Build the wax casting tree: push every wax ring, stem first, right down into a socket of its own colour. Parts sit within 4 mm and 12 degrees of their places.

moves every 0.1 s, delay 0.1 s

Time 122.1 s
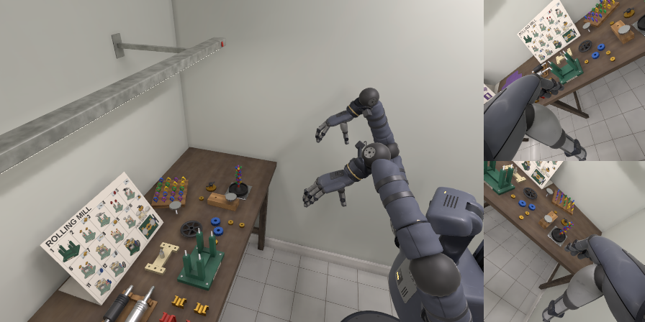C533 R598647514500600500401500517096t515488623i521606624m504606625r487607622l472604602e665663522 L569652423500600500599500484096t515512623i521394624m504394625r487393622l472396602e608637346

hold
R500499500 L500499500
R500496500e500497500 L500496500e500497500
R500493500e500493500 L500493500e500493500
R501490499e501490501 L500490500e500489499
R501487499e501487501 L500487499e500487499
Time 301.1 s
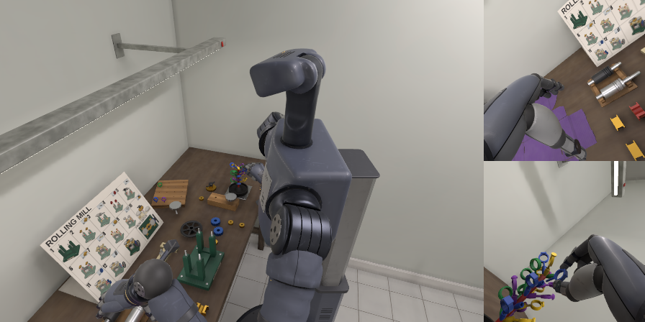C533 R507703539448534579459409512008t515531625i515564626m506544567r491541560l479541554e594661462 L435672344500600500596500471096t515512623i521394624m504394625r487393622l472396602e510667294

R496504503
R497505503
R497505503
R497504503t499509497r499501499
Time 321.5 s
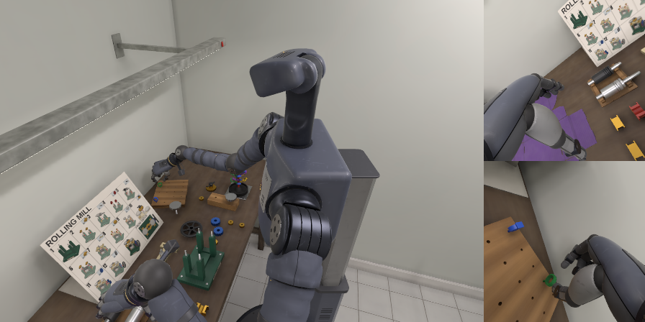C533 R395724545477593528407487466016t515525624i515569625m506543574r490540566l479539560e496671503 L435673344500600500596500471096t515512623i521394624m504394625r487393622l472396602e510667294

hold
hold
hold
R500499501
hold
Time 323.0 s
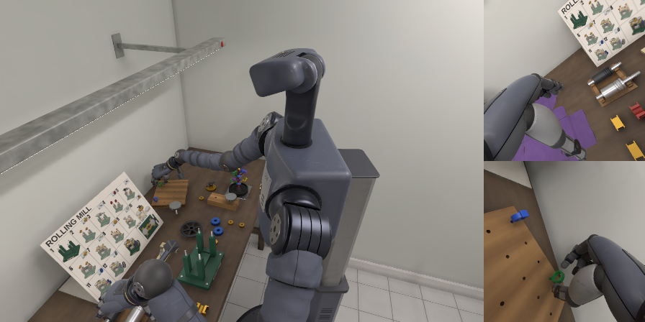C533 R393731547477593528407487466016t515525624i515569625m506543574r490540566l479539560e489667503 L434673344500600500596500471096t515512623i521394624m504394625r487393622l472396602e510667294

R499503501
hold
hold
hold
Rt500503500i500497500
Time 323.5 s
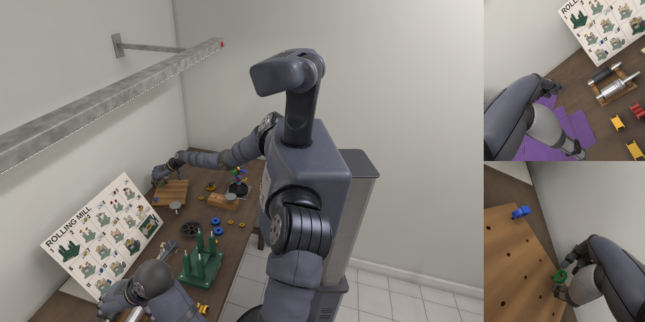C533 R393733548477593528407487466016t515525624i515569625m506543574r490540566l479539560e487665503 L435673344500600500596500471096t515512623i521394624m504394625r487393622l472396602e510667294

Rt500504500i500496500
hold
Rt500503500i500496500
Rt500503500i500496500
Ri500496500
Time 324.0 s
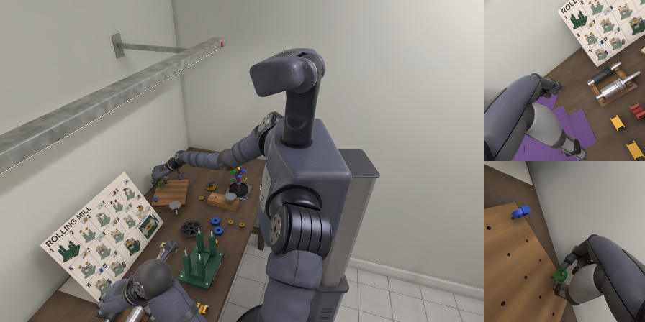C533 R393733548477593528407487466011t515529624i515565625m506543574r490540566l479539560e487665503 L435672344500600500596500471096t515512623i521394624m504394625r487393622l472396602e510667294

Rt500501500i500498500
Rt500504499i500496499m500500497r500500498l500501498
R501499500r500500497l501500497
R500493500t500506498i501494498m500500497
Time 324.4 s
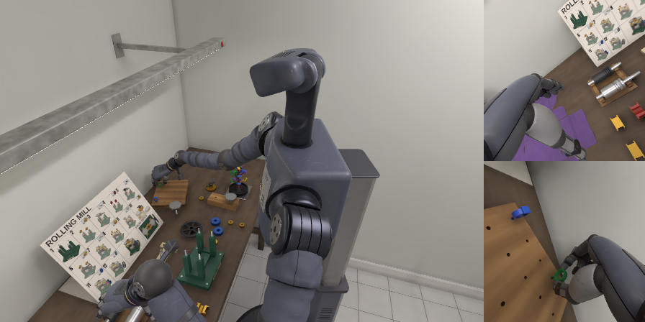C533 R393733548477593528407487466010t515529624i515564626m506543574r490540565l479539559e487665503 L435672344500600500596500471096t515512623i521394624m504394625r487393622l472396602e510667294

R500486500501500500500t500506499m500500497r500500497l500500497
R504478500501498503500m500500497r500500497
R510473499501496506500m500500497l500501498
R521470497501494510500m500500497r500501498
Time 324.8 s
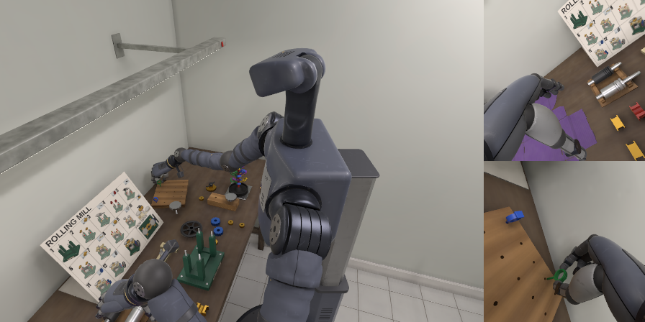C533 R393727547475592529407486465009t515530624i516563625m506544569r490540561l479539555e491668503 L434673344500600500596500471096t515512623i521394624m504394625r487393622l472396602e510667294

R532470495502492512500e549523499
R541471496502491513500
R546472497502492513500
R548473498502493512500
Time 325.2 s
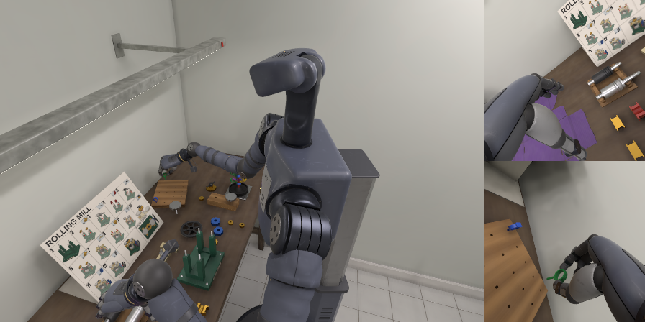C533 R405714546457586528415472455009t515530624i516563625m506544567r491541560l479540554e511677504 L435672344500600500596500471096t515512623i521394624m504394625r487393622l472396602e510667294

R549475499501493511500
R549477501501493510500t501506499r499501499l500501499
R550479503501493510500e538504492
R550480505501493509500
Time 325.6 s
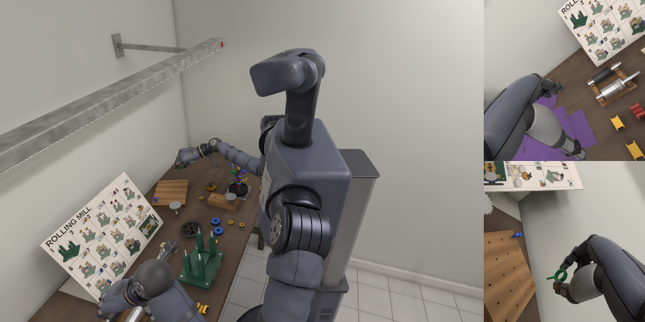C533 R425702545441577525426461445009t515530624i516563625m506544567r490541559l479540554e533680502 L435672344500600500596500471096t515512623i521394624m504394625r487393622l472396602e510667294

R551481505501494509500
R551482506501495509500
R552485506501495508500
R552487506501495508500
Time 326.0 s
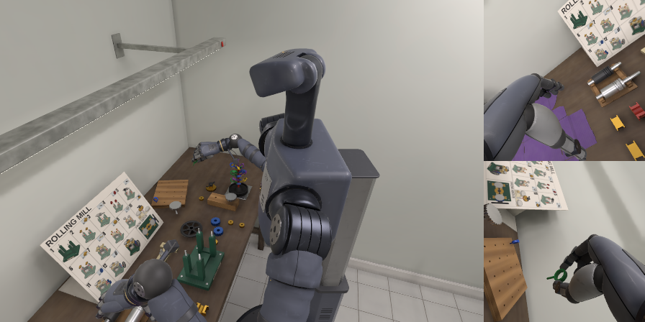C533 R447693546429567521437453438008t515530625i516564625m506544567r490542559l478541553e548681498 L435673344500600500596500471096t515512623i521394624m504394625r487393622l472396602e510667294

R553489506501495508500
R554491507501495507500
R554494506501496506500
R554498505500496506500
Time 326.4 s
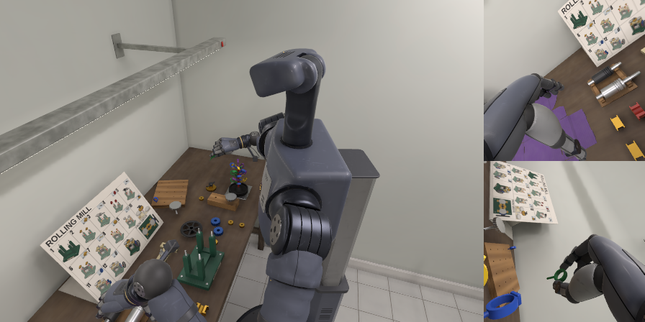C533 R470687548420558516448448433008t515530625i516564625m506544567r490542559l478541553e559679494 L435672344500600500596500471096t515512623i521394624m504394625r487393622l472396602e510667294

R555502504500496506500
R555505502500496506500
R553509501501497506500
R547514499501497506500
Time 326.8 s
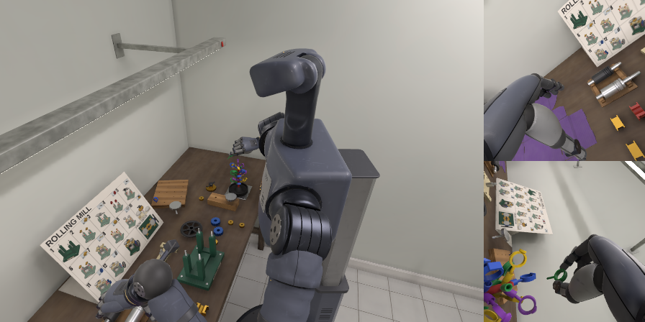C533 R493687549415551512457444429008t515530625i516564625m506544567r490542559l478541553e568677490 L435672344500600500596500471096t515512623i521394624m504394625r487393622l472396602e510667294

R538517497500497505500
R524518497500497504500e505496500
R512516498500498503500
R504510499
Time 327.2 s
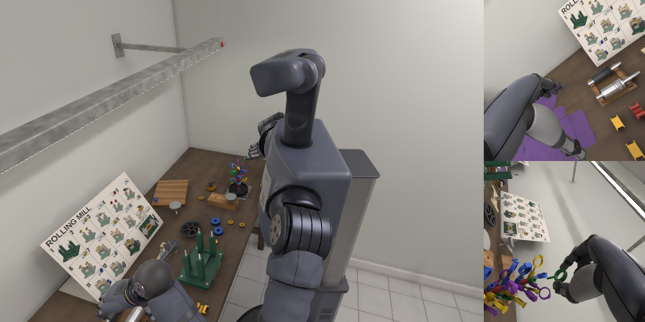C533 R509693548411544509464442427008t515530625i516564625m506544567r490542559l478541553e571675489 L435672344500600500596500471096t515512623i521394624m504394625r487393622l472396602e510667294

R501504499
hold
hold
R498503501498498502500
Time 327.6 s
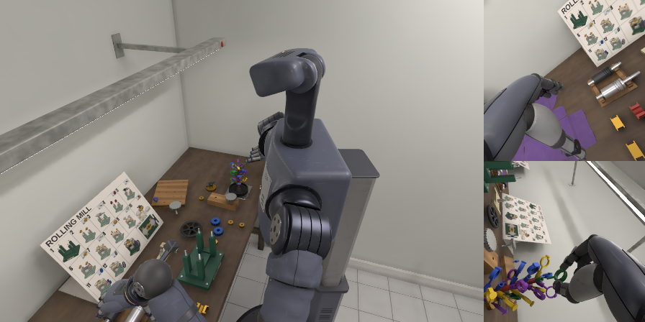C533 R510695548410543508466442426008t515530625i516564625m506544567r490542559l478541553e571675489 L435673344500600500596500471096t515512623i521394624m504394625r487393622l472396602e510667294

R497506502496496504500
R495507502497497504500
R495506500
R495504499
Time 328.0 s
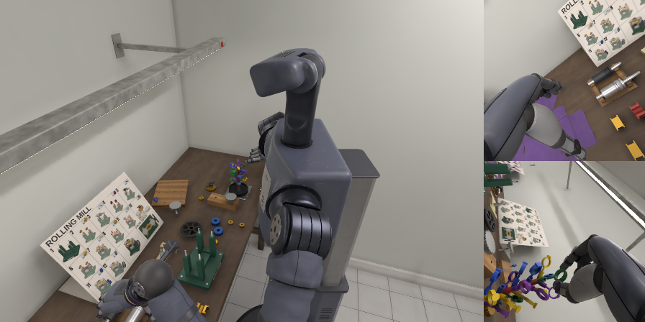C533 R509697548408539503471438427008t515530625i516564625m506544567r490542559l478541553e568675493 L435672345500600500596500471096t515512623i521394624m504394625r487393622l472396602e510667294

R496504499
R496504499
R495504500
hold
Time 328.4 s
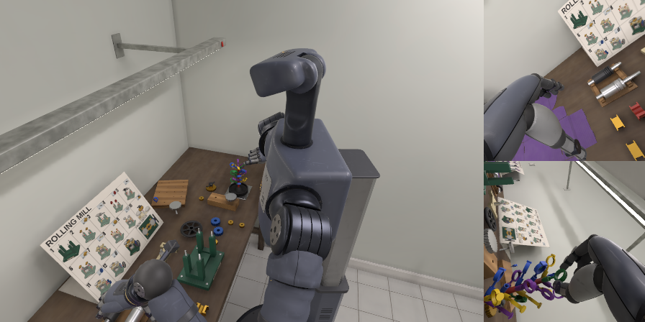C533 R507699548408539503471438427008t515530625i516564625m506544567r490542559l478541553e567676493 L435673344500600500596500471096t515512623i521394624m504394625r487393622l472396602e510667294

R499501500
hold
hold
hold
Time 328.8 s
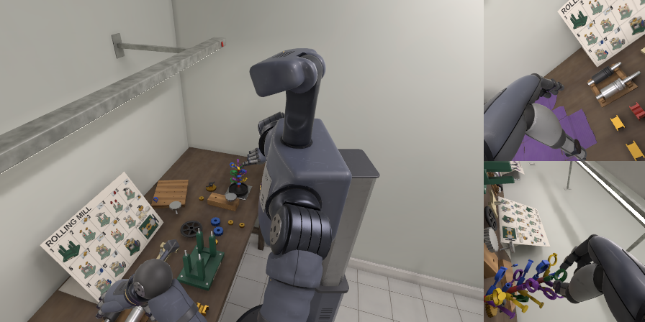C533 R506700548408539503471438427008t515530625i516564625m506544567r490542559l478541553e566676493 L435672344500600500596500471096t515512623i521394624m504394625r487393622l472396602e510667294

Rt501505499i500496500
Rt500502500i500499500
Rt500499500i500501500
Rt500497500i500502499
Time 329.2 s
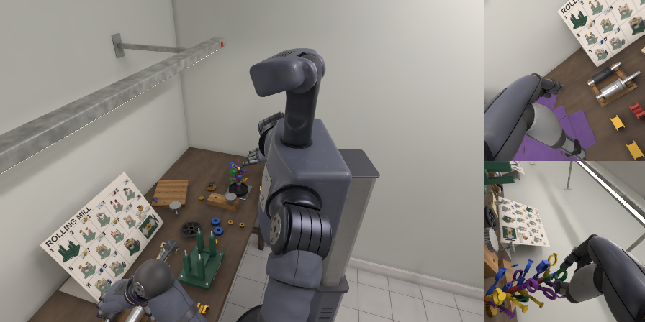C533 R506700548408539503471438427009t515531625i515565626m506544566r490542559l478541553e566676493 L435672344500600500596500471096t515512623i521394624m504394625r487393622l472396602e510667294

Rt500496500i500503500
Ri500503500
Rt500497500i500501500m500500502r500500502l500500502
Rm500501503r500498503
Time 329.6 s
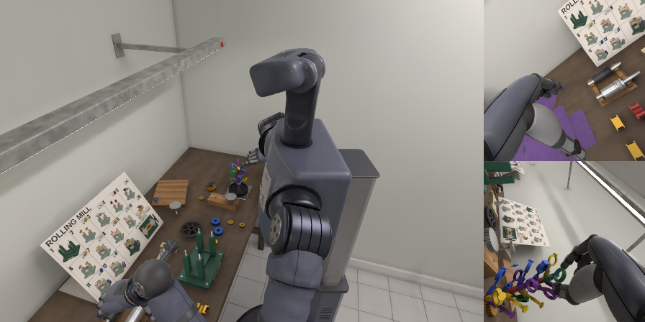C533 R506700548408539503471438427014t515527625i515567625m506544566r490542559l478541553e566676493 L435673344500600500596500471096t515512623i521394624m504394625r487393622l472396602e510667294

R501500500m500501504r500498504
R506497500i500501500m500501504r500498503l500500502
R512493500m500500502r500500502
R517488499m500500502r500500502e516492499
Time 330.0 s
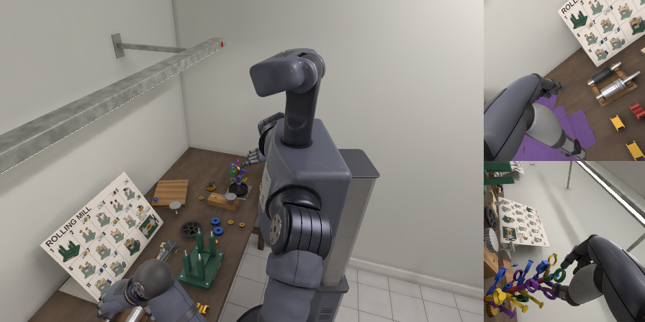C533 R507700548408539503471438427016t515525625i515568625m506544570r490540563l478541556e567676493 L435673344500600500596500471096t515512623i521394624m504394625r487393622l472396602e510667294

R518483499m500500502r500500502l500500501e522487499
R517479499r500500502e520488498
R516477500l500500501
R513479500m500499501
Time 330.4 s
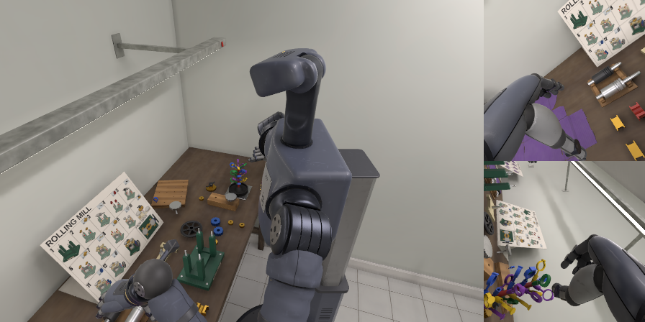C533 R515693547408539503471438427016t515525625i515569625m506544573r490540565l478541557e574671492 L435672344500600500596500471096t515512623i521394624m504394625r487393622l472396602e510667294

R510483499l501499501
R506491499
R502497500
Rl500499501
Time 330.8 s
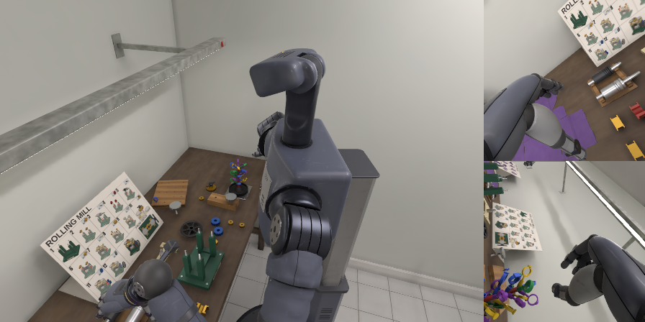C533 R519686547408539503471438427016t515525625i515569625m507543574r490540566l478540558e578669491 L435673344500600500596500471096t515512623i521394624m504394625r487393622l472396602e510667294

hold
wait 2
R490499496500501498500l501500500
R479500491499503496500
R469502487499504495500
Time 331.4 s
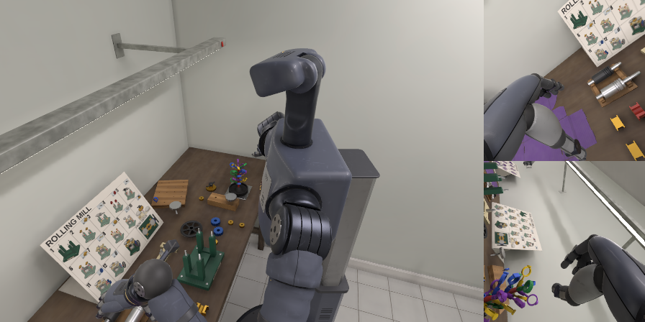C533 R518685547408540504470438428016t515525625i515569625m507543574r490540566l478539559e578670490 L435672344500600500596500471096t515512623i521394624m504394625r487393622l472396602e510667294

R462505485499505493500e497509484
R456507484498506492500e496509484
R452509484498506492500e492510486
R449510484498506492500e489511489
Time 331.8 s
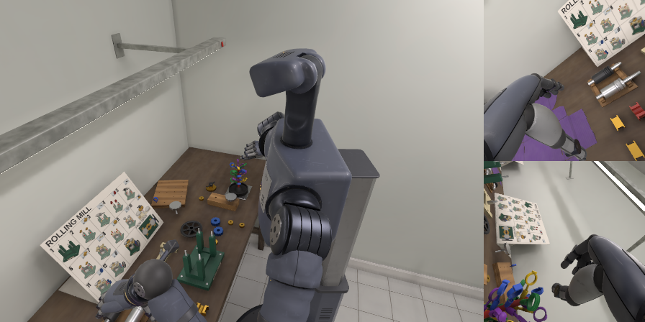C533 R502688541413549509459440432016t515525625i515569625m507543574r490540566l479539559e576674483 L435673344500600500596500471096t515512623i521394624m504394625r487393622l472396602e510667294

R448510485498507491500e488510492
R449511486498508490500e487509496
R449511487497508490500e486508500
R448512488497508490500
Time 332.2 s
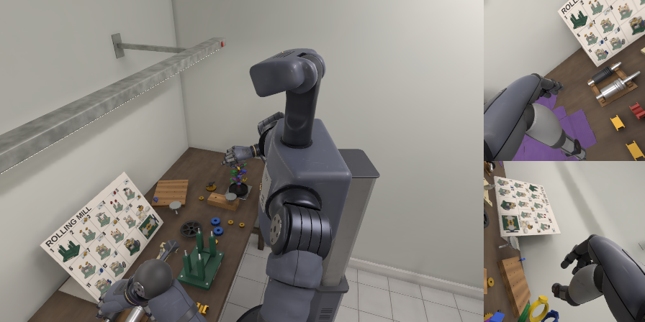C533 R480693535422561515444444438016t515525625i515569625m507543574r490540566l479539559e571678480 L435672344500600500596500471096t515512623i521394624m504394625r487393622l472396602e510667294

R448512489497508489500
R448513490497509487500
R448513491497510487500
R449513492497510487500e467507516
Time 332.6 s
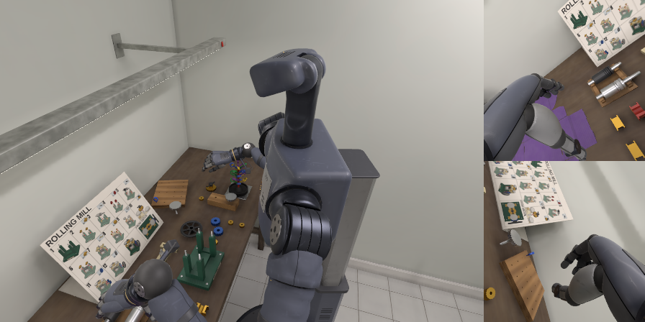C533 R457699530436574521428452449016t515525625i515569625m507543574r490540566l479539559e563681484 L435672344500600500596500471096t515512623i521394624m504394625r487393622l472396602e510667294

R450513492497510486500e458509512
R451514493497511485500e450510507
R451514493497512484500e443510502
R452514493496512484500e439507498
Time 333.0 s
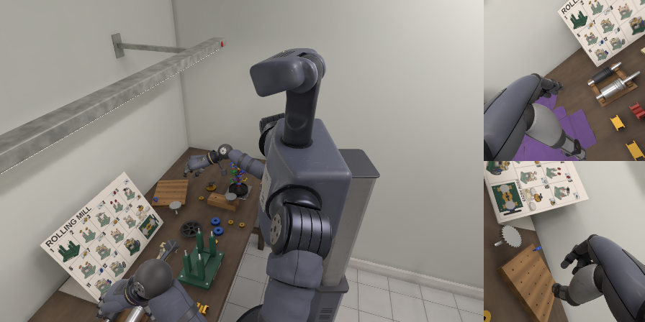C533 R436705527456586525413467463016t515525625i515569625m507543574r490540566l479539559e546685490 L435672344500600500596500471096t515512623i521394624m504394625r487393622l472396602e510667294

R453513493496511485500e438502496
R454514492497511485500
R455514492497511485500
R457514491497511485500
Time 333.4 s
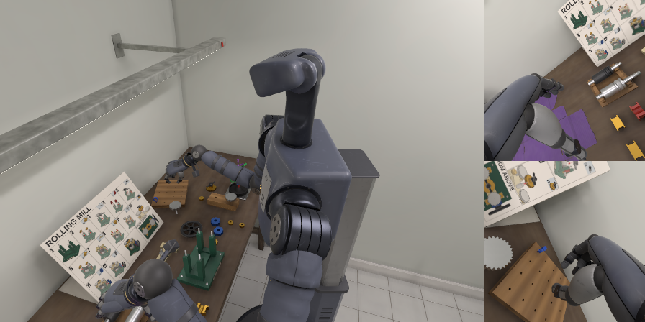C533 R416711524482595525403487480016t515525625i515569625m507543574r490540566l479539559e519686488 L435672344500600500596500471096t515512623i521394624m504394625r487393622l472396602e510667294

R458515490497512485500
R460516489496512485500
R463516489496511485500
R473515492497509487500
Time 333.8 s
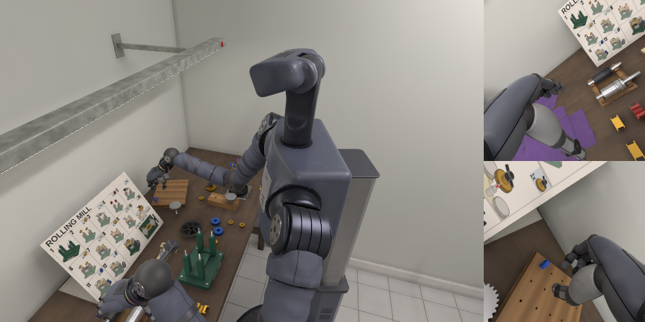C533 R399718520508598520400509498016t515525625i515569625m507543574r490540566l479539559e492678486 L435672344500600500596500471096t515512623i521394624m504394625r487393622l472396602e510667294

R484512495498508489500
R493507497499505494500
hold
R501501500500500500500
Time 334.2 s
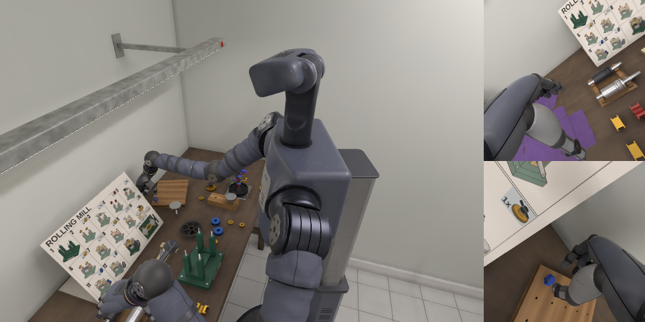C533 R391723517526595514404525509016t515525625i515569625m507543574r490540566l479539559e477667484 L434673344500600500596500471096t515512623i521394624m504394625r487393622l472396602e510667294

hold
hold
hold
R500499500e503499507
